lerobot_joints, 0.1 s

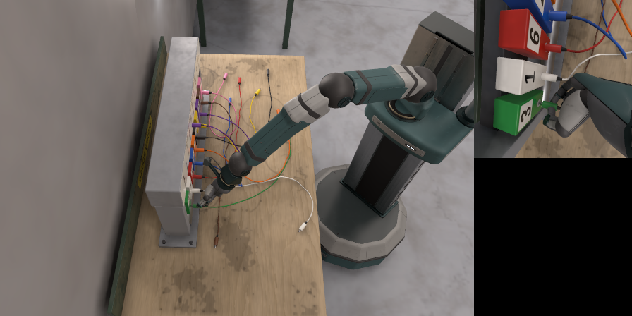R joints 19 65 67 15 147, 787 -248 108, 92 2 -39, -36 -33 -87, 2, tips 17 34 106, 18 57 109, 7 45 63. Torso joints 703. Base. Camera 1082 280 1340, -36 -40 -84, -74 67 0
{"j1.pos": 19.3, "j2.pos": 64.9, "j3.pos": 67.5, "j4.pos": 14.5, "j5.pos": 147.2, "grip.pos": 2, "thumb_x.pos": 17.1, "thumb_y.pos": 33.8, "thumb_z.pos": 106.3, "index_x.pos": 18.3, "index_y.pos": 56.8, "index_z.pos": 109.2, "middle_x.pos": 6.6, "middle_y.pos": 45.1, "middle_z.pos": 62.7, "t1.pos": 703.1, "forward.pos": 0.0, "left.pos": 0.0, "turn_left.pos": 0.0}

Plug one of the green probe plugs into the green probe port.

{"j1.pos": 19.4, "j2.pos": 65.4, "j3.pos": 66.4, "j4.pos": 15.1, "j5.pos": 147.1, "grip.pos": 0, "thumb_x.pos": 18.1, "thumb_y.pos": 39.8, "thumb_z.pos": 104.3, "index_x.pos": 19.6, "index_y.pos": 48.8, "index_z.pos": 104.9, "middle_x.pos": 6.6, "middle_y.pos": 45.2, "middle_z.pos": 62.8, "t1.pos": 703.1, "forward.pos": -0.1, "left.pos": 0.0, "turn_left.pos": 0.0}
